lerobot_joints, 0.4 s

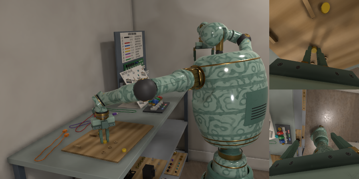R joints 139 50 -95 107 -108 135 -135, 408 -236 332, 0 0 -100, -57 -82 0, 110. L joints 88 110 -95 99 117 -86 3, 271 627 26, 1 0 -100, -19 -98 0, 19. Torso joints 286. Base. Camera -746 1047 537, 83 -50 -23, -53 -85 -6
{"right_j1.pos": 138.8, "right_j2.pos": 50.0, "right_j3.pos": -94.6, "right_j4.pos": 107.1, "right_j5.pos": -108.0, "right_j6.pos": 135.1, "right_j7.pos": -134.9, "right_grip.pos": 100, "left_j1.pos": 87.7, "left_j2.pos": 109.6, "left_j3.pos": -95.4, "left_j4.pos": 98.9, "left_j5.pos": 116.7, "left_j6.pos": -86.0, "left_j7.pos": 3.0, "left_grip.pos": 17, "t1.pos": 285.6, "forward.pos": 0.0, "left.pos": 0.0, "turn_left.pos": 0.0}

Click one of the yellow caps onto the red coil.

{"right_j1.pos": 138.8, "right_j2.pos": 50.0, "right_j3.pos": -94.7, "right_j4.pos": 106.9, "right_j5.pos": -108.0, "right_j6.pos": 135.1, "right_j7.pos": -135.0, "right_grip.pos": 100, "left_j1.pos": 85.7, "left_j2.pos": 109.1, "left_j3.pos": -88.3, "left_j4.pos": 105.8, "left_j5.pos": 118.8, "left_j6.pos": -92.1, "left_j7.pos": 16.4, "left_grip.pos": 0, "t1.pos": 285.4, "forward.pos": -0.1, "left.pos": 0.1, "turn_left.pos": 0.0}
